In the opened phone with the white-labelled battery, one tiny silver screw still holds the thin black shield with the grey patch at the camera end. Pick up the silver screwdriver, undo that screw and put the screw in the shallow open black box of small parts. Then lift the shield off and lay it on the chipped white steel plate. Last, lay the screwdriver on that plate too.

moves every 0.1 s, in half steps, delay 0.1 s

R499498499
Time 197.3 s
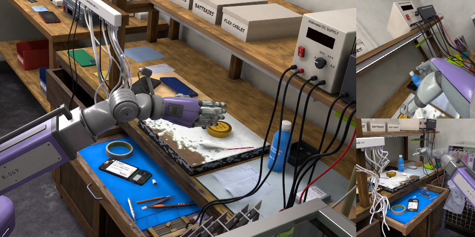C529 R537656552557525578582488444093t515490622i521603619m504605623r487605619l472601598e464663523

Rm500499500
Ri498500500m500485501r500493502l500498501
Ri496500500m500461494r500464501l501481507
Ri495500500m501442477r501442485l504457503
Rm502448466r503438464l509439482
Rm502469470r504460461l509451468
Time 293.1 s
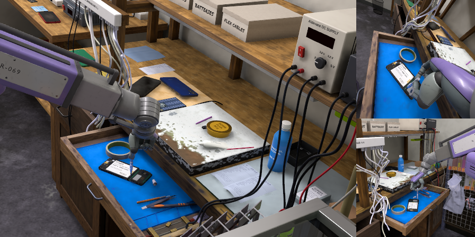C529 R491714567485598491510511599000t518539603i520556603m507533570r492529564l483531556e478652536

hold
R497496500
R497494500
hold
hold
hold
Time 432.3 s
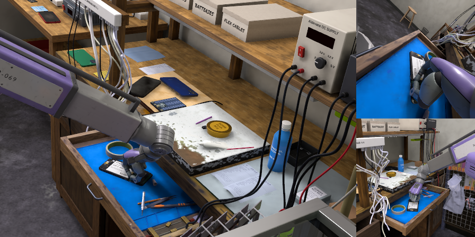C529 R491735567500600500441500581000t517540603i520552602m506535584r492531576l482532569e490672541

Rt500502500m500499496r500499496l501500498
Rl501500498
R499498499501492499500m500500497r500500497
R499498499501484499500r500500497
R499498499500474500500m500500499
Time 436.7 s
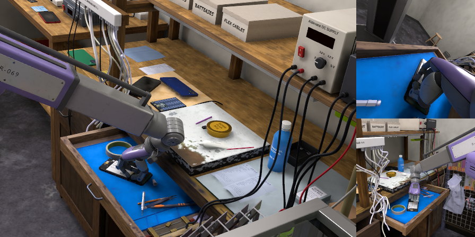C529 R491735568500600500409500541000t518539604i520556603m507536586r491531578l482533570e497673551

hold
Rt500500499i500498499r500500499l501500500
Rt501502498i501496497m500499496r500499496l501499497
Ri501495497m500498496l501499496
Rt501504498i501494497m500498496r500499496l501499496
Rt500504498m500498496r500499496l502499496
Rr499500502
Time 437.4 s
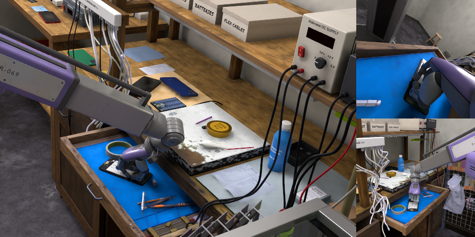C529 R491735568500600500409500541000t518540603i520555603m507534582r492530574l482532566e497673551

Rr499501503
Rm500500499
Rr500501503
Rr500500502
hold
Rr500500501
Ri501494496r500500502
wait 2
Rr500500502
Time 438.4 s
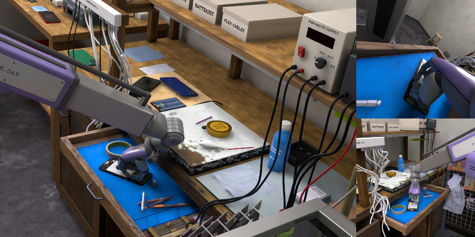C529 R491735568500600500409500541000t518540604i520555603m507533579r491531581l484531564e497673551

hold
Rr500500502
Rr500501502
hold
Rr500500502
hold
hold
Rr500500502
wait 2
Rr500501503
Rr500502504
hold
Rr500502503
Rr499502503
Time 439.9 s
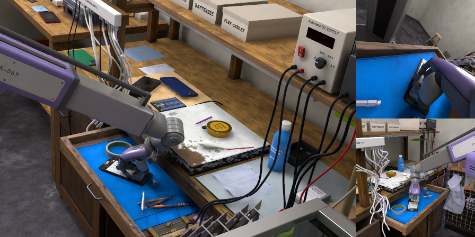C529 R491735568500600500409500541000t518540604i520555603m507533579r491534590l484531564e497673551

Rr499503503
Rr500503503
Rr500502503
hold
Rr500501502
Rr500501502
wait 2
Rr500499501
Rr499503503
hold
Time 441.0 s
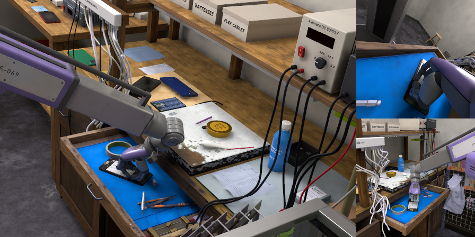C529 R491735568500600500409500541000t518540604i520555603m507533579r490538596l484531564e497673551

Rr499503503
Rr500503503
Rr500503503
Rr500503503
Rr500503503
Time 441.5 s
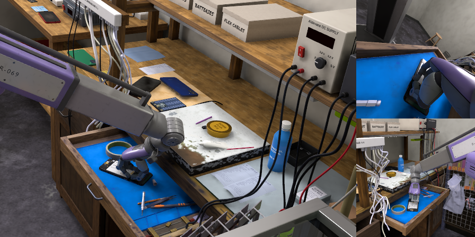C529 R491735568500600500409500541000t518540604i520555603m507533579r489542601l484531564e497673551

Rr500504503
Rr500504503
Rr500504503
Rr500504503
hold
R499500499499500501500
R500500500494500503500
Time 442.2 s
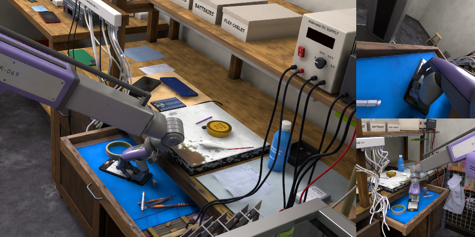C529 R491735568500600500409500541000t518540604i520555604m507533579r489547605l484531564e497673551

R500500500492500503500
R500500500490500504500
R499500499492500503500
R499500499i500498499r500504503
Rr500504503
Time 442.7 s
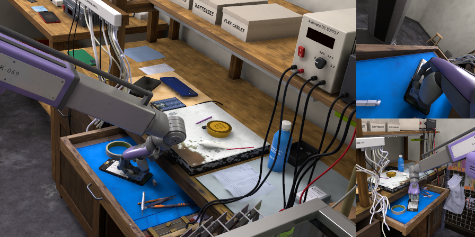C529 R491734567498600495409500541000t518540604i520551601m507533579r489546604l484531564e498673554

hold
hold
R499500499496500501500
R499498501493500504500
R499498501490498504500
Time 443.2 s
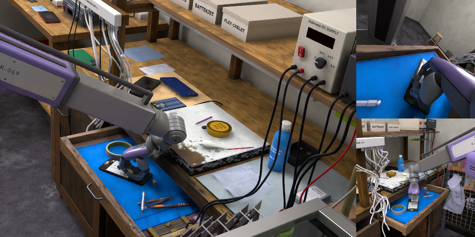C529 R491734567497600493409500541000t517541603i520552601m507533579r489547605l484531564e499673554

R499498501490498504500
hold
hold
R499496499499500501500
R499492499
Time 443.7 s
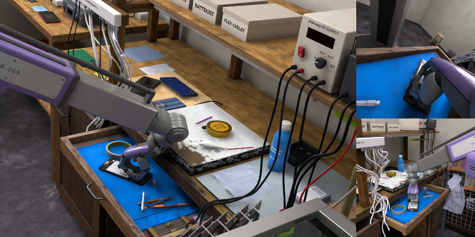C529 R491734567495599488409500540000t517541603i520552601m507533579r489546604l484531564e500673557

R499488499r500504503
R499486499r499504502
R499488499r499504502
Rr499504502
Rr500504502
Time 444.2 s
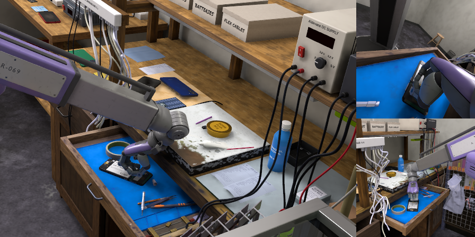C529 R491732567494599487409500540000t517541603i520552601m507533579r488552608l484531564e500671557

Rr500503502
hold
R499488499r500501501
R499470499r500501501
R499456499r500501501
R500452500r500501501
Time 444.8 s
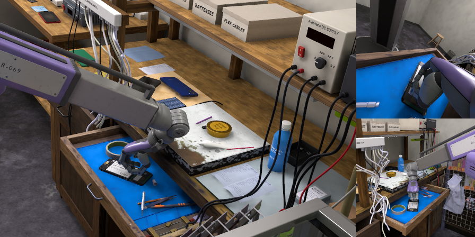C529 R491729567494599487409500540000t517541603i520552601m507533579r488556611l484531564e500669557

R500462500r500501501
R499480499r500502501
hold
Rr500501501
hold
Rt500499501i499505502m500501504r501482486l498501507
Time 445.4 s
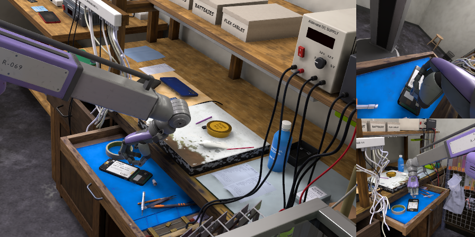C529 R491722567494599487409500540000t517541603i520552601m507533579r488559613l484531564e499663557

R497506500503502497500t500496501i499508503r503474469
R497516500506506492500t500493502i498510503
R496522501507506490500m500501503r502489479
R496522501507506490500t500496500m500501503r501496490l500501501
R496522501507506490500i500501500
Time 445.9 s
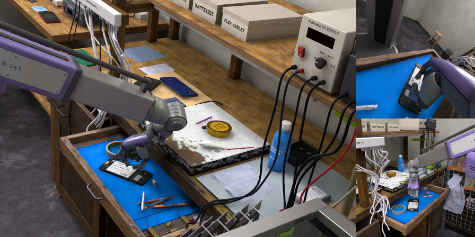C529 R491725568499600491410503543000t517534605i518562605m507535584r491532581l482532570e497664555

R497522500507506490500m500501502
R496520501507506490500r500500499
R496520501507506493500
R496512499
R499504499
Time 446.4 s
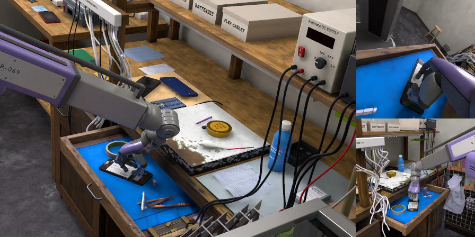C529 R490731569505600496413506548000t518534604i518562605m507536587r491531579l482532570e493667552

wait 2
R499504499501500501500
R499510499504500504500
R500512497504500507500
R500508497503500506500
R497504500
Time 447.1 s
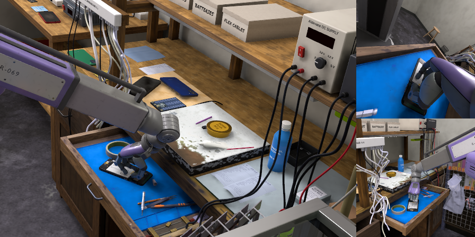C529 R490733569503600499413503549000t518534604i518562605m507536587r491531579l482532571e494670551

R496500501
R494498503
R493498504
R490498504
R489498506
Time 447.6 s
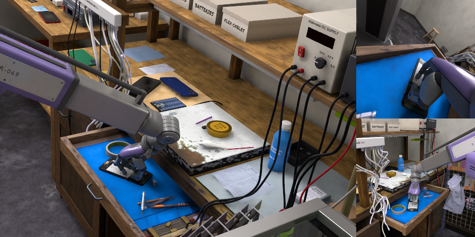C529 R489734569502600499413502549000t518534604i518562605m507536587r491531579l482532571e494671551

R491500506
R491500506
R493498504
hold
R500498497499500496500
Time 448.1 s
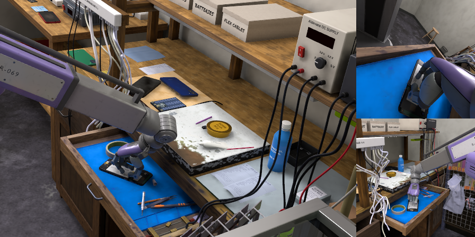C529 R487734571502600499413502549000t518534604i518562604m507536587r491531579l482532571e492671553

R504496493496500490500
hold
hold
hold
R501492499
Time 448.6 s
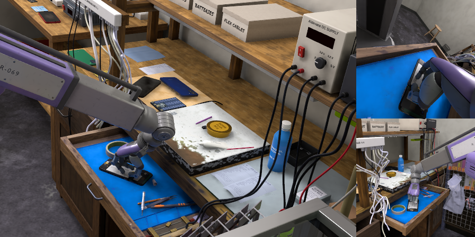C529 R488734570506600497413507549000t518534604i518562604m507536587r491531579l482532571e490670553

R501482499
R500474497
R501472496
hold
R501492499
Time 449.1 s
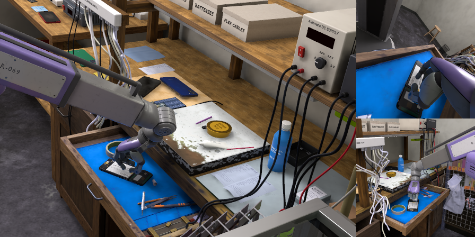C529 R488729570506600497413507549000t518534604i518562604m507536587r491531579l482532571e491666552

hold
R499498499
hold
R499498499
Re500500503
Re499502504
R499496499e497502503
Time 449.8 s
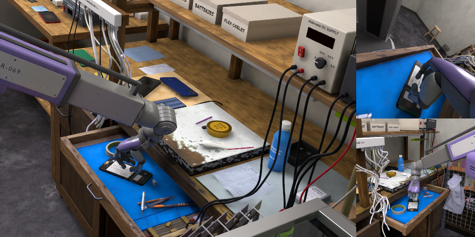C529 R488729570506600497413507549000t518534604i518562604m507536587r491531579l482532571e491666552

Re497502503
Re499502501
Re499504501
Re500504500
Re500504503
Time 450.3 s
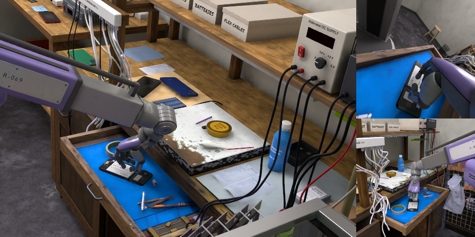C529 R488728570506600497413507549000t518534604i518562604m507536587r491531579l482532571e490666552

Re499506501
Re499506501
Re499506501
Re499508501
Re499506501
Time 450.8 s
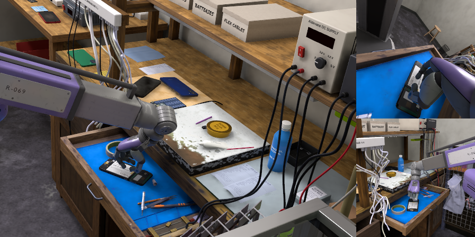C529 R488729570506600497413507549000t518534604i518562604m507536587r491531579l482532571e490668552

R500500500e501506501
Re501506501
Re501504501
R499500499
Re501502501
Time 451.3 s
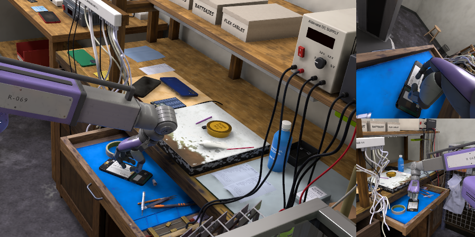C529 R488729570506600497413507549000t518534604i518562604m507536587r491531579l482532571e489669552

hold
hold
hold
R500500497499532499500
R500502497499562499500
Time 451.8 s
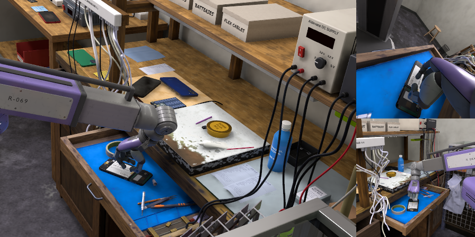C529 R488729570506600497414507550000t518534604i518562604m507536587r491531579l482532571e489669552

R501502496497580500500
R501500496497582500500
R501500496499582499500
R500500497499582499500
R503502497497582497500
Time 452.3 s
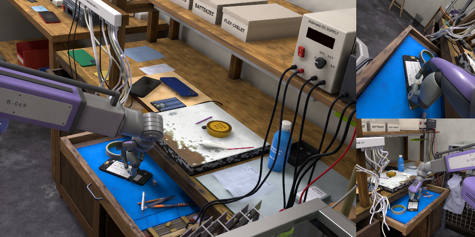C529 R489729569502600491464509593000t517534604i518562604m507536587r491531579l482532571e480669542

R501502496497582497500
R501500496499582496500
R501500496500578497500
R500500497500550497500
hold
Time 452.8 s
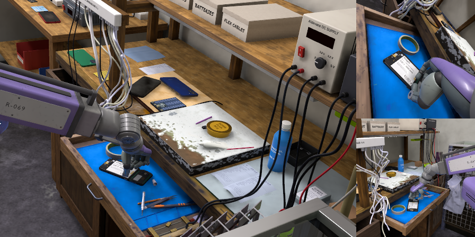C529 R489730568496599490532511594000t517534604i518562604m507536587r491531579l482532571e465668538

hold
hold
R500506497500514500500
R500516497500526500500
R500518497500522500500
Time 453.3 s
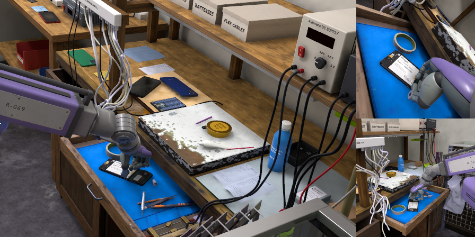C529 R489731568496599490541511591000t517534604i518562604m507536587r491531579l482532571e463668538

R499514499
R499510499
R499508499
hold
R500504497
